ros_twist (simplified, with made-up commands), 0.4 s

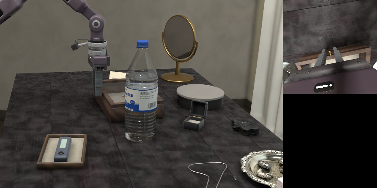R 557 -100 73, 0 0 -100, -6 100 0, 29. Camera 327 -1573 563, 25 92 -32, 97 -25 3

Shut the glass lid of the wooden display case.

twist: {linear: {x: -0.002, y: -0.001, z: 0.012}, angular: {x: 0.00, y: 0.00, z: 0.00}}
gripper: {position: 0.041}
